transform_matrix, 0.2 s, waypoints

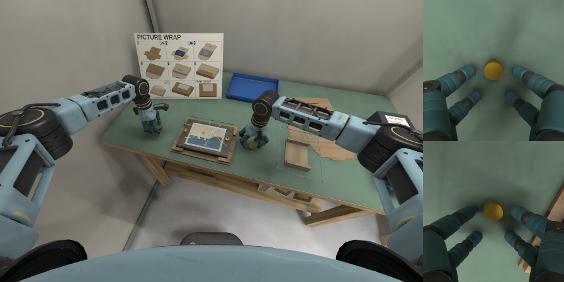R 506 -171 17, 0 0 -100, -2 100 0, 42, tips 19 -30 131, 19 29 131, -19 23 130, -19 -23 130. L 593 266 17, 0 0 -100, -99 -14 0, 43, tips 19 30 131, 19 -29 131, -19 -23 130, -19 23 130. Base. Head 0 55. Camera 127 0 575, 57 0 -82, 0 -100 0
right matrix: -1.000 -0.015 0.001 0.506 -0.015 1.000 0.004 -0.171 -0.001 0.004 -1.000 0.017; gripper: 0.042; thumb: 0.019 -0.030 0.131; index: 0.019 0.029 0.131; middle: -0.019 0.023 0.130; ring: -0.019 -0.023 0.130
left matrix: 0.138 -0.990 -0.004 0.593 -0.990 -0.138 -0.001 0.266 0.000 0.004 -1.000 0.017; gripper: 0.043; thumb: 0.019 0.030 0.131; index: 0.019 -0.029 0.131; middle: -0.019 -0.023 0.130; ring: -0.019 0.023 0.130
base: 0.000 0.000 0.000
head: 0.001 0.961

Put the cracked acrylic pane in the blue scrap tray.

right thumb: 0.019 -0.030 0.130; index: 0.019 0.030 0.131; middle: -0.019 0.028 0.131; ring: -0.019 -0.028 0.131
left gripper: 0.042; thumb: 0.018 0.029 0.131; index: 0.019 -0.030 0.130; middle: -0.019 -0.028 0.131; ring: -0.019 0.027 0.131
head: 0.002 0.959
